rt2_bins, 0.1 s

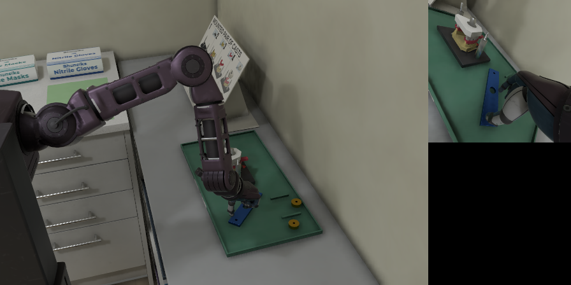R 104 -565 36, 9 6 -99, 56 -83 0, 32, tips 13 9 104, 13 70 106, 6 37 62, -8 34 56, -18 33 50. Base. Camera -825 -430 903, 82 -6 -57, -9 -100 -3

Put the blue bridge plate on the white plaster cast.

0 129 127 129 129 127 114 163 128 129 128 128 127 128 128 128 128 128 128 128 128 128 128 128 128 128
